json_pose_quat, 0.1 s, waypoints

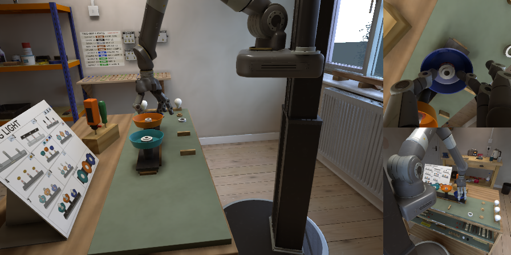R 562 22 119, 0 0 -100, -65 -76 0, 45, tips 0 -35 175, 30 96 175, 0 33 178, -30 97 175. Base. Camera 123 1091 476, 21 -91 -35, -98 -21 -3
{"arm": {"position": [0.562, 0.022, 0.119], "rotation": [0.002, -0.937, 0.349, -0.002], "gripper": 0.045, "thumb": [0.000, -0.035, 0.175], "index": [0.030, 0.096, 0.175], "middle": [0.000, 0.033, 0.178], "ring": [-0.030, 0.097, 0.175]}, "base": [0.000, 0.000, 0.000]}

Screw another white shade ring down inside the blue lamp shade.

{"arm": {"position": [0.560, 0.017, 0.140], "rotation": [0.002, -0.937, 0.348, -0.002], "gripper": 0.054, "thumb": [0.000, -0.041, 0.175], "index": [0.030, 0.115, 0.164], "middle": [0.000, 0.037, 0.178], "ring": [-0.030, 0.116, 0.164]}, "base": [0.001, 0.000, 0.000]}
